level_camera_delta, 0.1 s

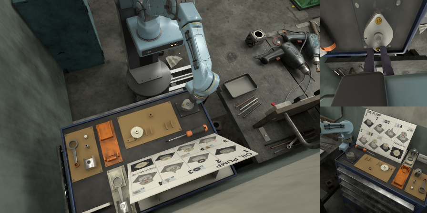R 188 828 390, -1 100 0, -49 0 87, 14. Base. Camera 874, 2 91 41, 100 -3 0

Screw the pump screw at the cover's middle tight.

R499500503500500500498 B500500500
